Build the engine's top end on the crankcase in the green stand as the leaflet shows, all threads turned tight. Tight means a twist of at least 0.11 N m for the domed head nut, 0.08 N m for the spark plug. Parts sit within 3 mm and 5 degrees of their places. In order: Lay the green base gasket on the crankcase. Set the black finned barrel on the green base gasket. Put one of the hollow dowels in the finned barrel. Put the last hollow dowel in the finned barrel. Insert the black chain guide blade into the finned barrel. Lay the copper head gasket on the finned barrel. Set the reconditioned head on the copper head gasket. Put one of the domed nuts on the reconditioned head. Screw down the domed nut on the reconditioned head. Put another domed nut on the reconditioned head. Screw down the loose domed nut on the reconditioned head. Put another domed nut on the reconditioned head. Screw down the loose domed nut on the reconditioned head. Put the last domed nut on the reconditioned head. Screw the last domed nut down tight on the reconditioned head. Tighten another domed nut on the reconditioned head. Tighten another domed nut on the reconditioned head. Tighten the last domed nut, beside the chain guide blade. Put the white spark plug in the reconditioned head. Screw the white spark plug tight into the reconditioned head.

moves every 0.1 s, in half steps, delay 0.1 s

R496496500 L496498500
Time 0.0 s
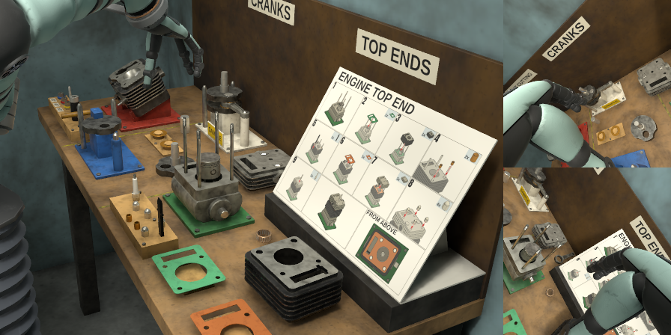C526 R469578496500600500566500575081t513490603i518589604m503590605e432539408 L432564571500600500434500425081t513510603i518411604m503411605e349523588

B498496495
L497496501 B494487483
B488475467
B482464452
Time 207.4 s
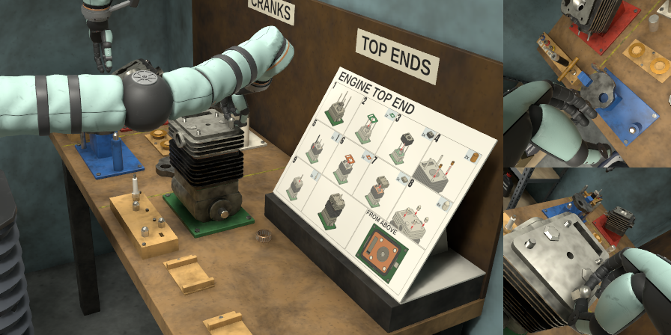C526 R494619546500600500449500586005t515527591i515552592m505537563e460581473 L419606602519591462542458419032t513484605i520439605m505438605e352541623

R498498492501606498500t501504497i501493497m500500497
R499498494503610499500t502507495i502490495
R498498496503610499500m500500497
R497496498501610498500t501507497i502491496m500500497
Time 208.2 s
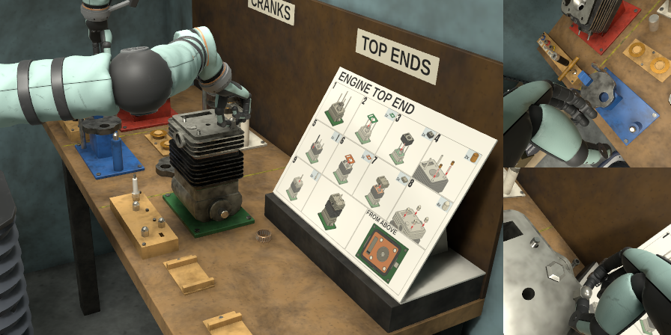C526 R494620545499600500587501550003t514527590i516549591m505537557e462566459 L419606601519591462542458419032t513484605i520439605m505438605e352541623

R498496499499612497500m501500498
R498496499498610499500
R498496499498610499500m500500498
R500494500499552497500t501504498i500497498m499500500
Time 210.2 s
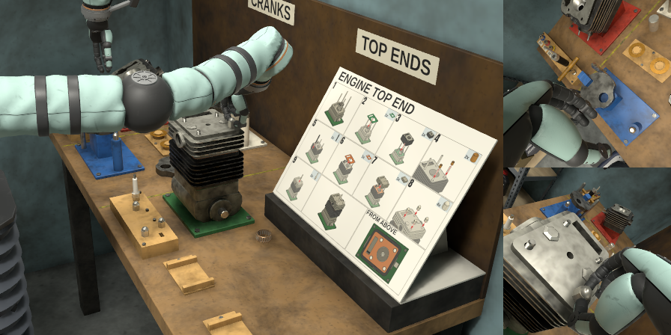C526 R494619546500600500447500585005t515526591i515552591m505537562e460581474 L419606602519591462542458419032t513484605i520439605m505438605e352541623

R500496493500602500500t501506496i502491496m500500497
R500496493501608498500t501508496i502491496
R499496494501610498500i502491495m500500497
R497496493503610499500m500500497
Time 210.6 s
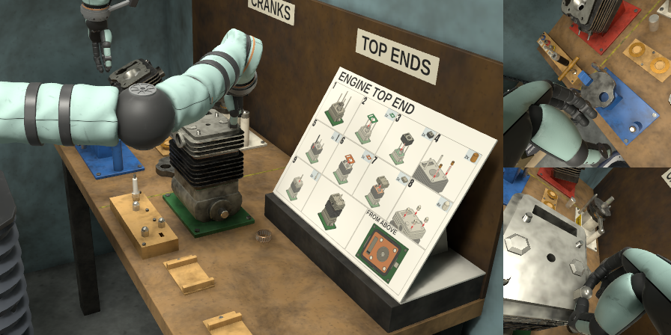C526 R494620546500600499514501599003t515527589i516550591m505537560e463579456 L419606601519591462542458419032t513484605i520439605m505438605e351541623

R496496495503610499500
R496496495500610500500m500500497
R497496498500610500500
R497496498499610497500
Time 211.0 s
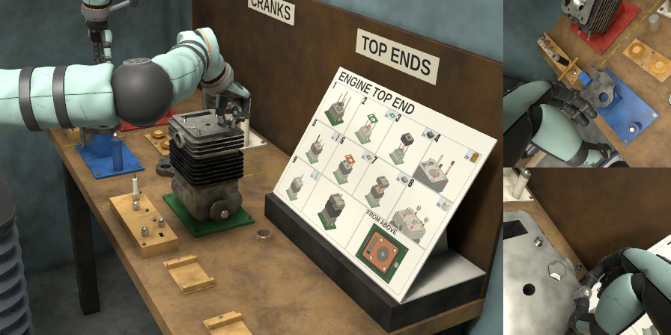C526 R494620545499600500583501556003t515527589i517550591m505537557e462569457 L419606601519591462542458419032t513484605i520439605m505438605e352541623

R497496498498610496500m501500498
R497496501498610499500e469466608
R498496499498610499500
R498494499498596499500t502508497m500501499
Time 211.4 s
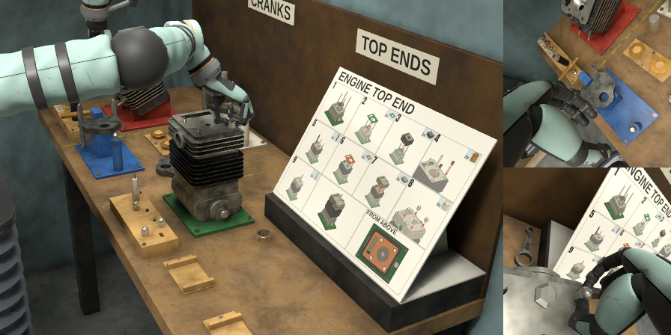C526 R493620544499600501597501477004t514527589i517549591m506537554e458562476 L419606601519591462542458419032t513484605i520439605m505438605e352541623

R500492500499554497500
R501494498499518497500
hold
hold
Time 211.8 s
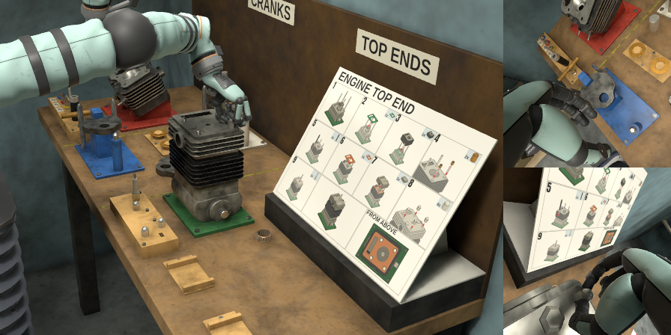C526 R493620545500600501577500436004t514527590i517549591m506538553e453561489 L419606602519591462542458419032t513484605i520439605m505438605e352541623

R501496498498500499500t502505498i500494497
R502496497497492501500t501501500i500499500
R502496497497454501500t500499500i500501500
R504498498500412500500t500498500i500502500
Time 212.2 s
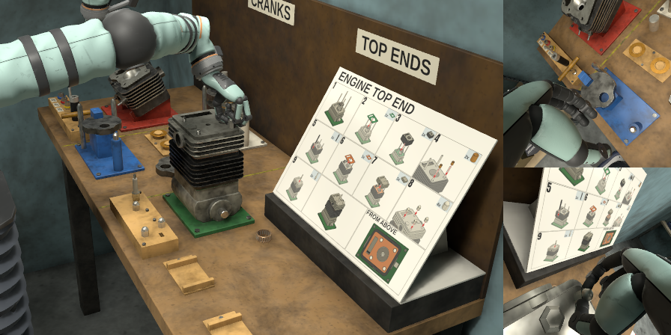C526 R493620545500600500579500438004t514526590i517549591m506538553e453561489 L418606602519591462542458419032t513484605i520439605m505438605e352541623

R505498496502394501500t500498500i500502500
R503496495502392501500t499497500i500502500
R500496496500390500500t499497500i500503500e522530410
R501496498500390500500
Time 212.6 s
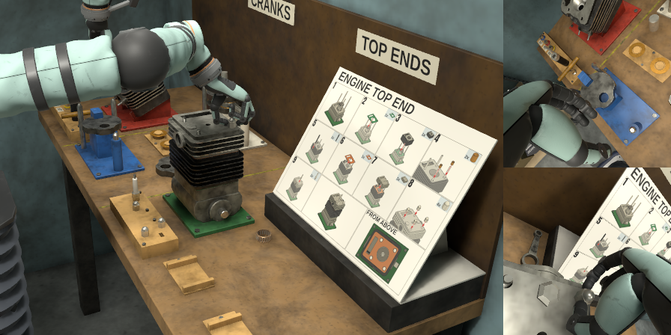C526 R494620545500600500600500507009t514523590i517551591m506538553e460564469 L419606602519591462542458419032t513484605i520439605m505438605e352541623

R500496500502390501500t501500500i499503500m500499504
R501496498502390501500i498502500m500499506
R503496499502390501500i498502500m500499506
R502496501502392501500t500502500i498498500m500500506
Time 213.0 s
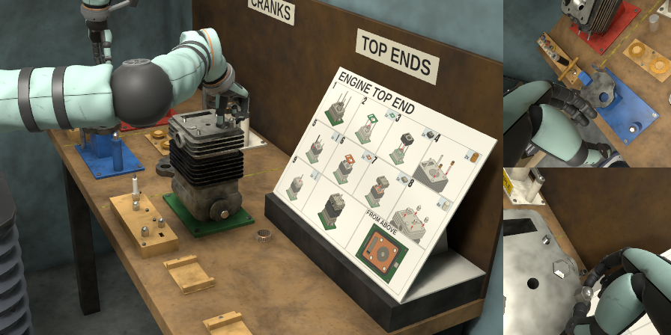C526 R494620545500600499561501579011t514522590i516555591m506537557e463572455 L419606601519591462542458419032t513484605i520439605m505438605e352541623

R499498502502392501500t500505500i499496500
R499498502502390501500i500496500
R497498501500396500500i500496500
R494496501500404500500t500502500i500501500
